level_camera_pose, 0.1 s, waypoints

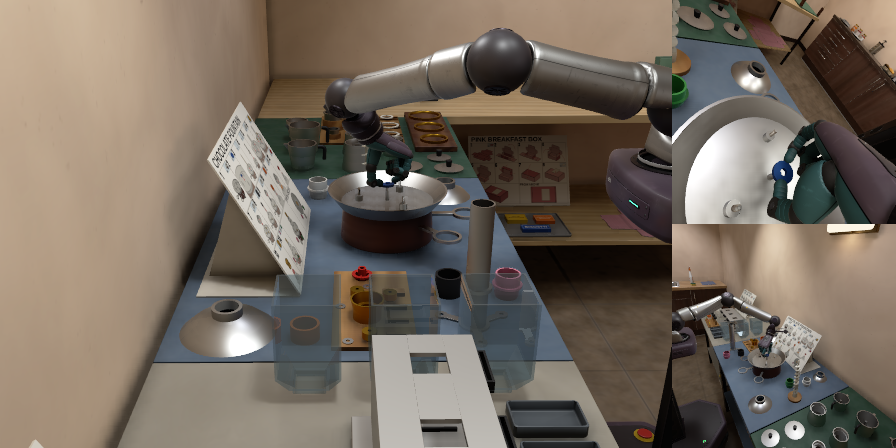R 105 527 1447, 0 100 0, 87 0 50, 12, tips 17 27 107, 18 65 108, 6 45 64, -10 42 57, -22 41 52. Base. Camera 642, 0 39 92, 100 1 0
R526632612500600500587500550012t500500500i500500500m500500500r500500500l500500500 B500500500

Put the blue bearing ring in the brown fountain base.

R526632612498600505587500550000t500502498i500496499r501499500l501499500 B501501500
